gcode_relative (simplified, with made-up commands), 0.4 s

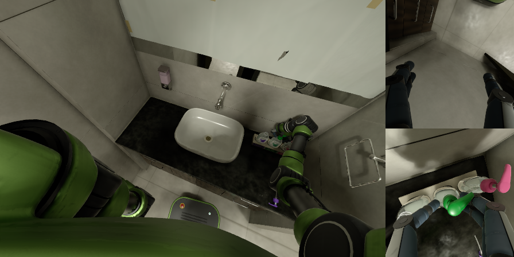R 656 -431 142, 12 -27 -95, -39 -90 21, 37, tips 0 -28 145, 12 27 146, -12 26 147. L 134 593 122, 7 19 -98, -98 -19 -10, 126, tips 0 75 145, 12 -74 147, -12 -74 146. Base. Camera 100 17 955, 51 13 -85, 24 -97 0

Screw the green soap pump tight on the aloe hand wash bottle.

T1 G91 G1 X-1.9 Y-0.9 Z-0.2 A0.2 B-0.3 C44.9 S35.5
T1 M100 (thumb) 0.0 1.5 0.0
T1 M100 (index) 0.0 -2.0 0.0
T1 M100 (middle) 0.0 -2.2 -0.5
